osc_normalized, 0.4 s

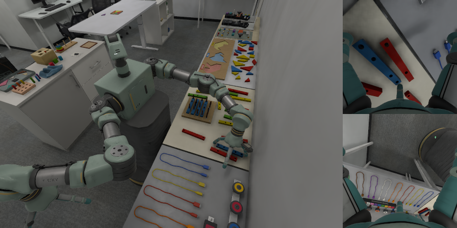R 165 -588 197, 0 0 -100, 0 100 0, 142, tips 0 -108 127, 96 55 129, -96 55 129. L 651 -12 25, 1 -35 -94, 2 -94 35, 142, tips 0 101 134, 87 -51 134, -87 -50 134. Base. Camera 621 -488 838, -36 55 -75, 87 49 -5

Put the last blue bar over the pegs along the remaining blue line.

[0.000, 0.000, 0.000, 0.000, 0.000, 0.000, -1.00, 0.000, 0.000, 0.000, 0.000, 0.000, 0.000, 0.000, 0.000, 0.000, 0.000, 0.013, -0.003, 0.000, 0.000, 0.000, -1.00, 0.000, -0.088, 0.063, -0.072, 0.046, 0.060, 0.081, 0.044, 0.068, 0.000, 0.000, 0.000]
